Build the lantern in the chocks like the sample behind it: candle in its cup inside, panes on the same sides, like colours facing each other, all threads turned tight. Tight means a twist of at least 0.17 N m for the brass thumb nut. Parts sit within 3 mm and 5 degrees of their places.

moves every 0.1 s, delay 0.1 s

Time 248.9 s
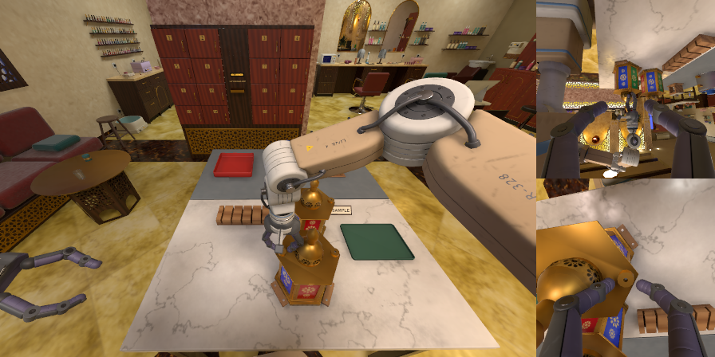C539 R509625322506600501400506508028t500477646i500522646e551527311 L408599288579557522473500596049t500533646i500468647e358545215

R502498499495445500500
R501499499493446498500
R500499500492446495500
R499499500492445493500e476509494
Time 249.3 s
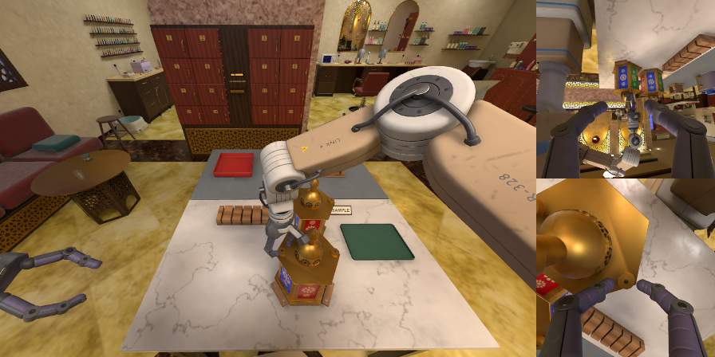C539 R509625322509600497427505432029t500477646i500522646e548524309 L408599288579557522473500596049t500533646i500468647e357545215

R500499499493446493500e478513495
R501499497495446495500e486507496
R502499497497446499500
R503503498497445503500e506498502
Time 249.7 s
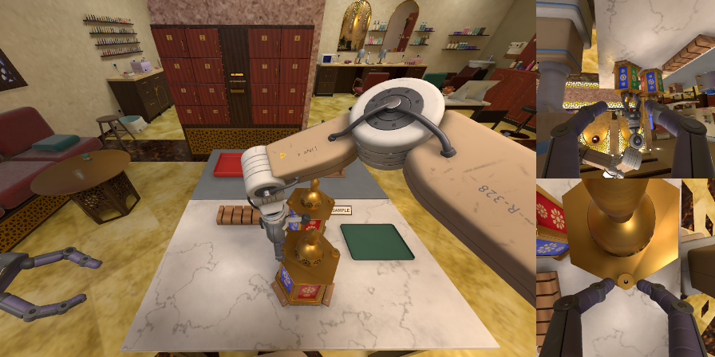C539 R509625322519598500502500400029t500477646i500522646e540527307 L408599288579557522473500596049t500533646i500468647e358545215

R503506499495448506500
R502506499494453507500
R502505500495462505500
R502504499496473503500
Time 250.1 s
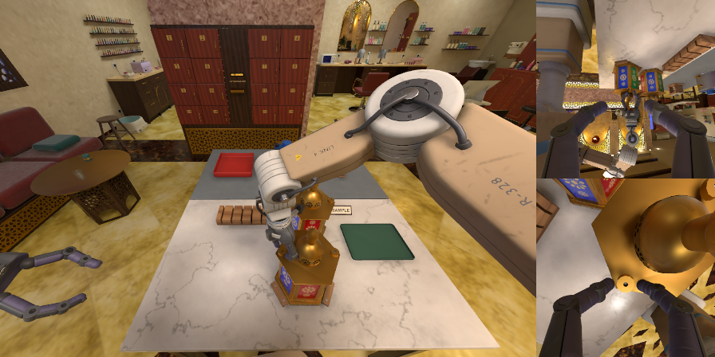C539 R509628322509599504569496427029t500477646i500522646e545525308 L408598288579557522473500596049t500533646i500468647e358545215

R501502499497485502500
R501500499499494501500
hold
hold
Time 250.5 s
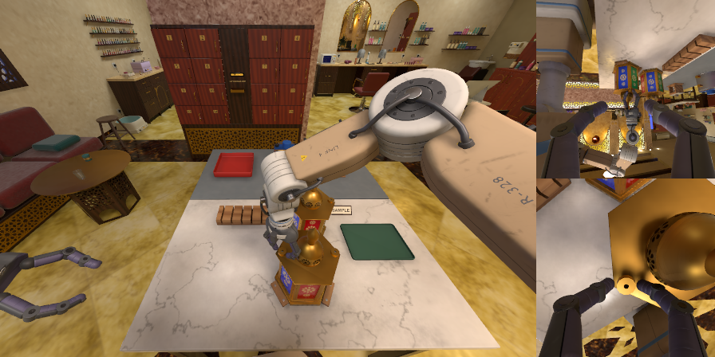C539 R509629322507600502582496443029t500477646i500522646e547525309 L408599288579557522473500596049t500533646i500468647e358545215

R502499499500500500500
hold
Rt500505500i500496500
R502498498
R502498498500501500500t500505500i500496500
Rt500501500i500496500
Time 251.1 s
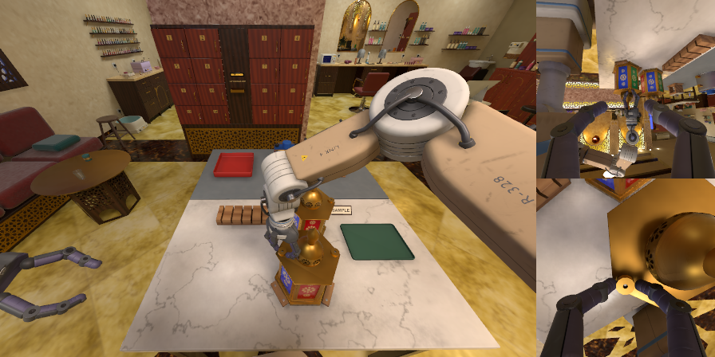C539 R510629322507600502582496443022t500480646i500519646e547525309 L408599288579557522473500596049t500533646i500468647e358545215

R502499499500501500500t500502499i500499500
R502499499500502500500t500511496i500486495
R501499499501506500500t500521491i500474487
R501498499502512499500t500526487i500466481
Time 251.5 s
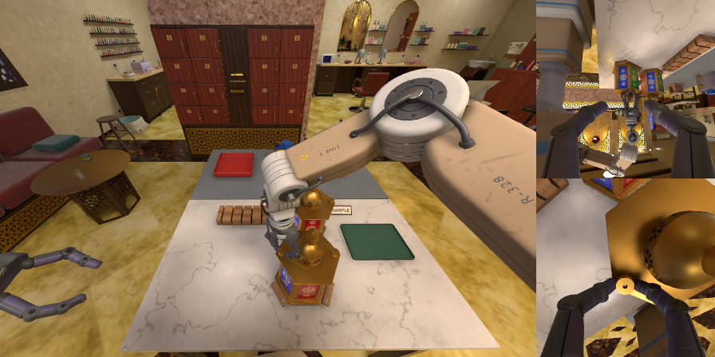C539 R510629322507600502580496440018t500482646i500517646e547525309 L408599288579557522473500596049t500533646i500468647e358545215

R501498498504523497500
R501498498506536495500t500525488
R500498499507545494500
R500498499505549494500
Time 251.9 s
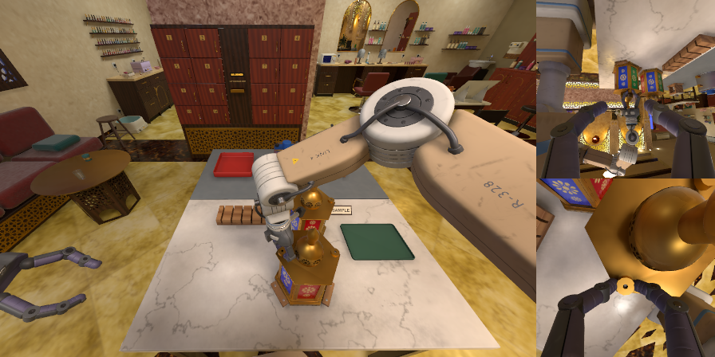C539 R509629321514599504549497413016t500483645i500516645e544527309 L408599287579557522473500596049t500533646i500468647e358545215

R501498500504551496500
R502498500503551500500
R502498499504550504500
R503498499506550506500e521502508
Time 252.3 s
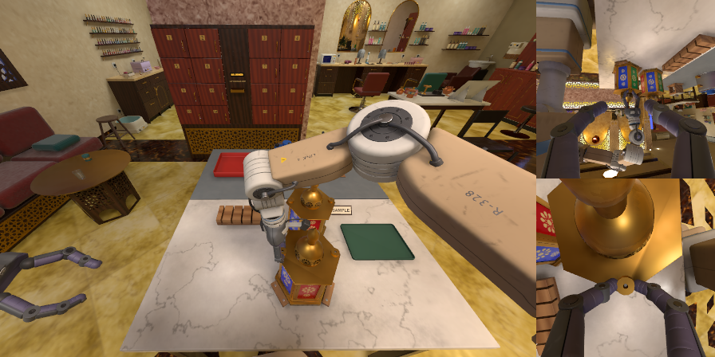C539 R510629322518598497474501403016t500483645i500516645e542533309 L408599288579557522473500596049t500533646i500468647e358545215

R503498499507550506500e520497506
R503498499508550505500
R502498499508551503500e514501504
R502498499506551502500
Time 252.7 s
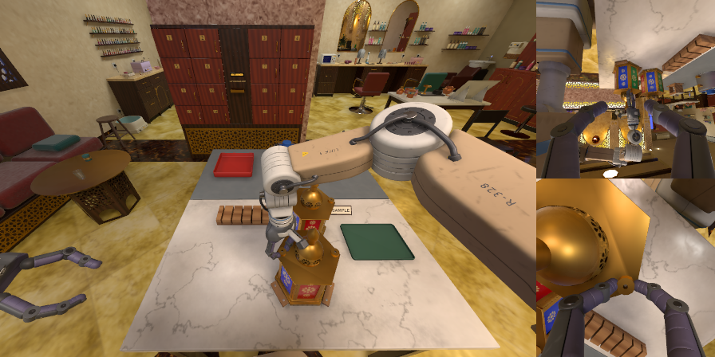C539 R509629321507600498414505449016t500483646i500516645e551535312 L408599287579557522473500596049t500533646i500468647e358545215

R502498499505552500500e501497500
R502498499504552500500t500524488i500468483
R502498499503551499500e496498499
R502498499502551500500
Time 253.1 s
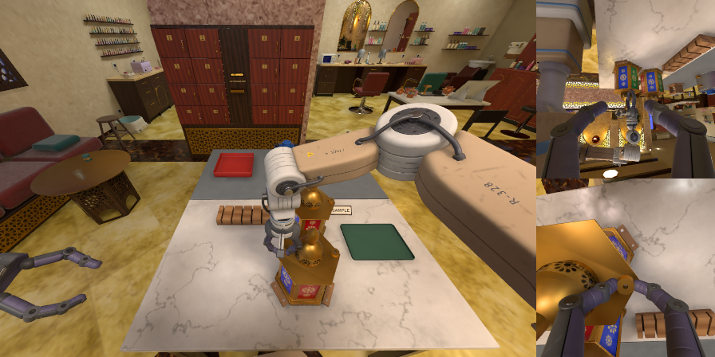C539 R510630322505600500403505525016t500483646i500516645e554535313 L408599287579557522473500596049t500533646i500468647e358545215

R502498499503550500500e496501499
R502498499503550499500e496499499
R502498499502547499500
R502498499502539500500
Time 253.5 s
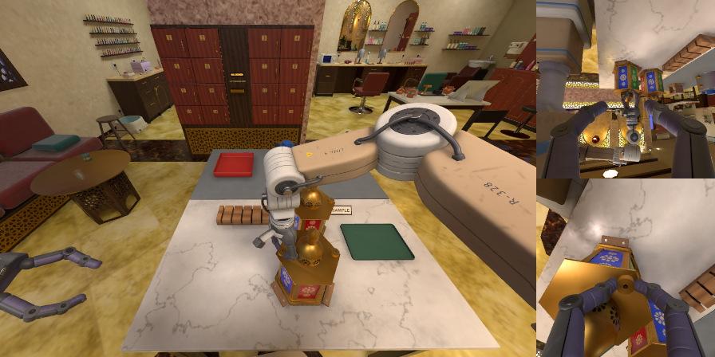C539 R509629322506600500447503585016t500483646i500516645e553535313 L408599287579557522473500596049t500533646i500468647e358545215

R502498499501526500500
R502498499500512500500
hold
hold
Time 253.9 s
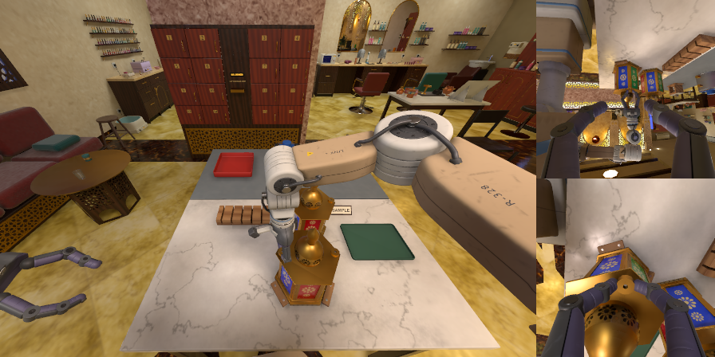C539 R509629322505600500477502597016t500483646i500516645e554538313 L408598287579557522473500596049t500533646i500468647e358545215

R502498499500498500500t500518492i500475489
R502497499500494500500t500506498i500491497
R502495499500485500500t500499500i500501500
R501493499499475500500t500497500i500503500e493489497
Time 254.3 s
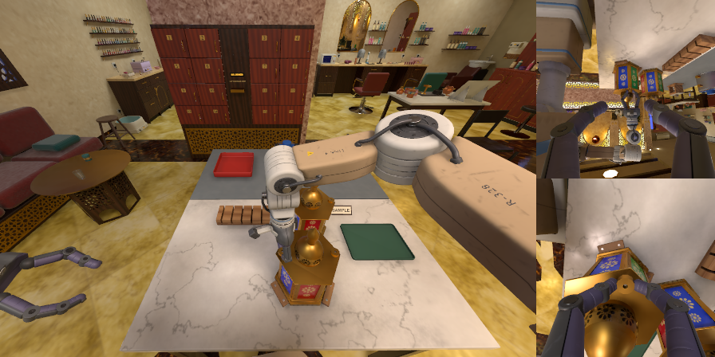C539 R510629322505600500471502596018t500482646i500517646e554538313 L408598287579557522473500596049t500533646i500468647e358545215

R501490499498462500500t500497500i500503500e495485497
R501490499497453500500e494483496
R501493499497449500500t500498500i500502500e494486496
R501496499497449500500i500502500e496490497
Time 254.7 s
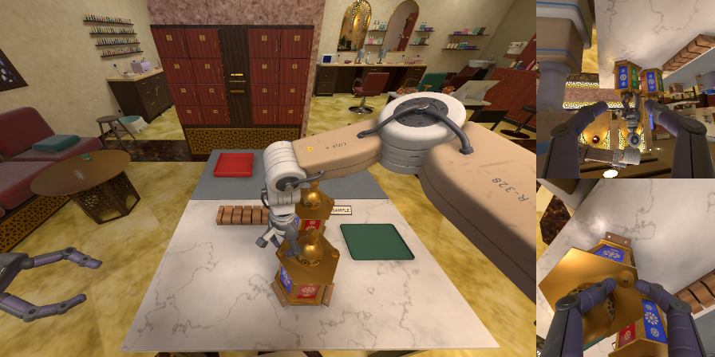C539 R509626322506600500422504563025t500479646i500520646e553532312 L408599288579557522473500596049t500533646i500468647e358545215

R502497499497447500500t500498500e496491497
R501498499497448500500i500502501
R501499499497448500500
R501499498496448500500e490491495
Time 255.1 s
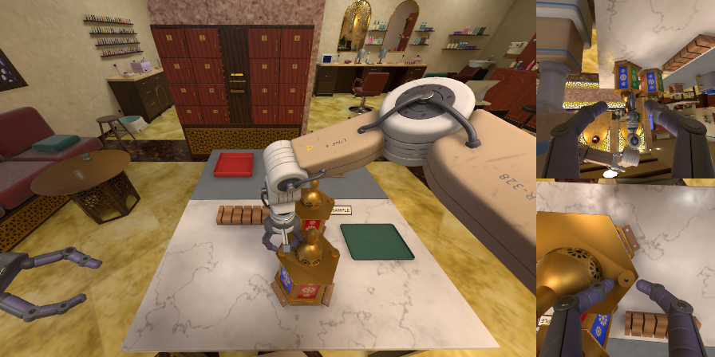C539 R509625322506600500401506488029t500477646i500522646e551527311 L408599288579557522473500596049t500533646i500468647e358545215

R501499499494448498500
R501499500492448496500
R500498500492449494500e477507494
R500498499493448493500e478513495
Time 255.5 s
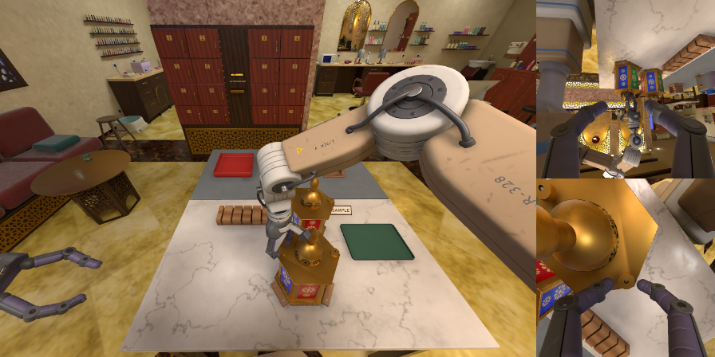C539 R509625322512599496439504421030t500476646i500523647e546524308 L408599288579557522473500596049t500533646i500468647e358545215

R500499498495448495500e482509495
R501500498497449498500e491502497
R502503498497449501500
R503506498496450504500
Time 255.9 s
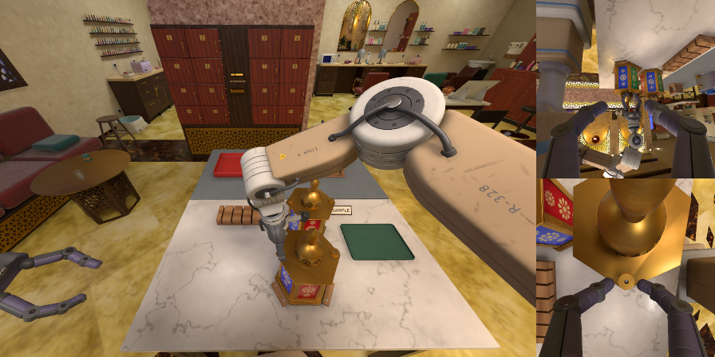C539 R509626322519598502513499401030t500476646i500523647e540527307 L408599288579557522473500596049t500533646i500468647e358545215

R503506498495455506500
R503505499495463506500
R502504499496474504500
R501502499498485502500
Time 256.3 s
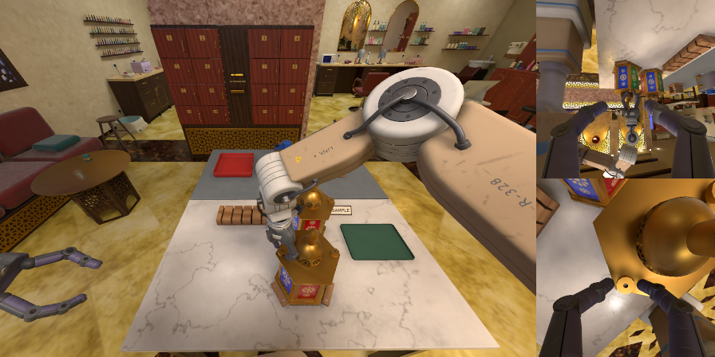C539 R510629322509599504570496428030t500476646i500523647e545524308 L408599288579557522473500596049t500533646i500468647e358545215

R501500499499494501500
hold
hold
R501498498500499501500t500505500i500494500
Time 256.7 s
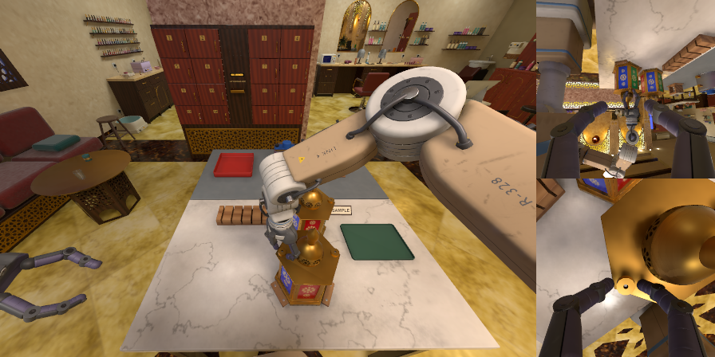C539 R509630322508600503576496435030t500476646i500523647e546524308 L408599288579557522473500596049t500533646i500468647e358545215

hold
Rt500505500i500494500
Rt500503499i500496499
R502499499501501500500t500511495i500483493
R502499499501503499500t500520491i500471485
